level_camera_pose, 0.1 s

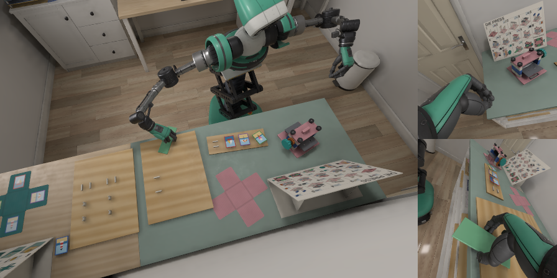R -268 998 494, 2 100 0, 96 -2 -27, 54, tips 15 12 124, 24 81 125, 6 81 125, -10 41 66, -22 39 59. L 608 808 747, -28 95 -13, -44 0 90, 0, tips 13 -43 124, 24 -50 125, 6 -53 125, -10 -41 60, -21 -40 55. Base. Camera 1021, -3 90 43, 100 4 0
R433750374502600500596498473054t500500500i500500500m500500500r500500500l500500500 L652702437472595487456500590000t500500500i500500500m500500500r500500500l500500500 B500500500

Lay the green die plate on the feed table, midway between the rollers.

R433750374502600500597499475039t501514498i499493499m500493499r500500498l501500499 Lt500496499i500501500m500502499
